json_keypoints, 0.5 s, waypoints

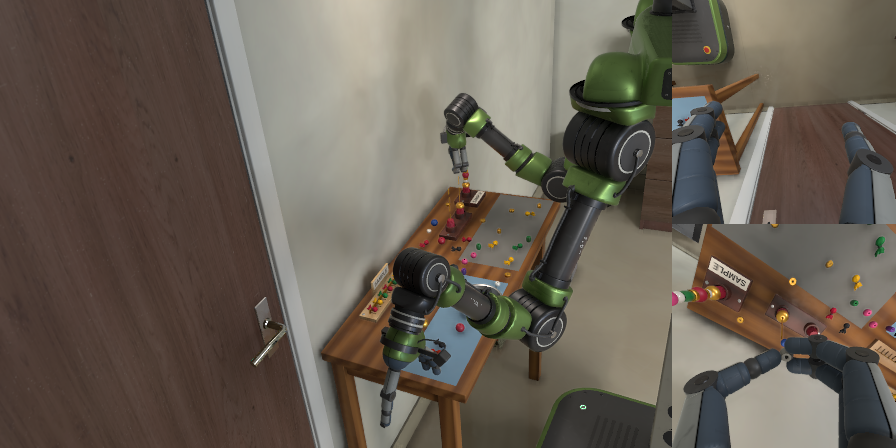R 601 -259 989, 0 1 -100, -63 78 1, 3, tips 0 -11 129, 12 9 130, -12 9 130. L 303 661 1036, 0 0 -100, 13 99 0, 126, tips 0 75 145, 12 -74 147, -12 -74 147. Base. Camera -116 1335 1880, 52 -68 -51, -83 -53 -15
{"right": {"points": [601.6, -259.8, 1109.3, 608.9, -268.0, 989.2, 594.1, -249.8, 989.4], "thumb": [0.0, -11.3, 129.1], "index": [11.5, 9.2, 130.4], "middle": [-11.5, 9.2, 130.5]}, "left": {"points": [303.0, 660.8, 1156.0, 312.6, 733.0, 1035.9, 294.1, 588.1, 1036.1], "thumb": [0.0, 75.2, 145.4], "index": [11.5, -74.1, 146.5], "middle": [-11.5, -74.1, 146.5]}, "base": [0.0, 0.0, 0.000]}

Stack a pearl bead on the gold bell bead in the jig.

{"right": {"points": [601.2, -265.0, 1089.7, 607.5, -272.1, 969.6, 594.6, -256.1, 969.7], "thumb": [0.0, -9.0, 127.7], "index": [11.5, 7.2, 130.4], "middle": [-11.5, 7.2, 130.4]}, "left": {"points": [302.8, 660.6, 1156.0, 312.5, 733.0, 1036.0, 294.0, 588.0, 1036.0]}, "base": [-0.2, 0.1, 0.000]}
